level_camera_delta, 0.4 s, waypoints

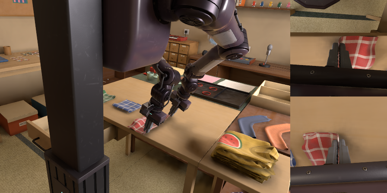R 176 525 1014, -30 93 23, 74 38 -56, 3. L 42 525 841, -21 97 16, -77 -26 58, 3. Base. Camera 1332, 2 39 92, 100 -6 0

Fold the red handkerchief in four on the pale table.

R501501499500499500497 L500501499500500500497 B500500500
